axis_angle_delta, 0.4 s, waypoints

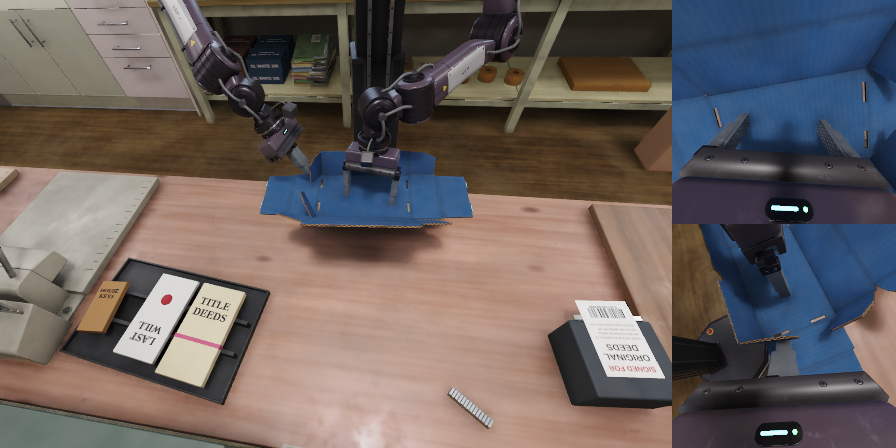R 327 -216 848, 22 51 -83, 92 -40 0, 0. L 396 -69 817, 20 -8 -98, -35 -94 0, 99. Base. Camera 908 -124 1390, -60 -4 -80, 3 100 -7

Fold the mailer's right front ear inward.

right position: 1.0 4.5 -0.2; rotation: 0.01 0.02 1.00 8.0
left position: -0.2 0.2 -0.9; rotation: 0.43 0.34 -0.84 0.6; gripper: 10.0
base: 0.0 0.0 0.0
